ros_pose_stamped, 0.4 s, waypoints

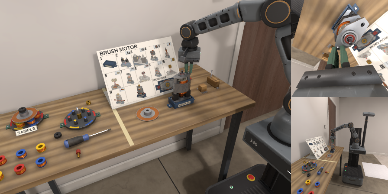R 259 -422 176, -2 0 -100, 78 -62 -2, 9. Base. Camera 777 345 634, -29 -78 -56, -92 39 -6
pose: {position: {x: 0.2592, y: -0.4216, z: 0.1760}, orientation: {x: -0.901, y: -0.434, z: 0.007, w: 0.006}}
gripper: {position: 0.0094}
base: {forward: 0.0000, left: 0.0000, turn_left: 0.000}

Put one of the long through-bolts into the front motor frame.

pose: {position: {x: 0.2563, y: -0.4175, z: 0.1760}, orientation: {x: -0.974, y: -0.228, z: 0.002, w: 0.009}}
gripper: {position: 0.0000}
